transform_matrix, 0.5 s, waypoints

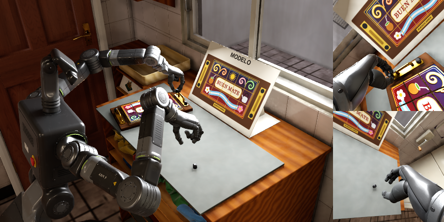R 410 -378 1034, 0 0 -100, 95 -33 0, 29, tips 15 25 124, 24 69 125, 6 69 125, -10 40 66, -21 39 59. L 676 70 944, 0 0 -100, -98 20 0, 8, tips 16 -34 124, 24 -57 126, 6 -58 125, -10 -42 56, -22 -42 51. Base. Camera -168 -1196 1811, 44 71 -54, 83 -56 -7
right matrix: 0.325 0.946 0.002 0.410 0.946 -0.325 -0.003 -0.378 -0.002 0.003 -1.000 1.034; gripper: 0.029; thumb: 0.015 0.025 0.124; index: 0.024 0.069 0.125; middle: 0.006 0.069 0.125; ring: -0.010 0.040 0.066; little: -0.021 0.039 0.059
left matrix: -0.201 -0.980 0.000 0.676 -0.980 0.201 0.000 0.070 0.000 0.000 -1.000 0.944; gripper: 0.008; thumb: 0.016 -0.034 0.124; index: 0.024 -0.057 0.126; middle: 0.006 -0.058 0.125; ring: -0.010 -0.042 0.056; little: -0.022 -0.042 0.051
base: 0.000 0.000 0.000

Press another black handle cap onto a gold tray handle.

right gripper: 0.028; thumb: 0.015 0.026 0.125; index: 0.024 0.068 0.125
left matrix: -0.201 -0.980 -0.001 0.675 -0.980 0.201 0.000 0.068 0.000 0.001 -1.000 0.933; gripper: 0.000; thumb: 0.017 -0.043 0.121; index: 0.023 -0.052 0.124; middle: 0.006 -0.054 0.123; little: -0.021 -0.042 0.051
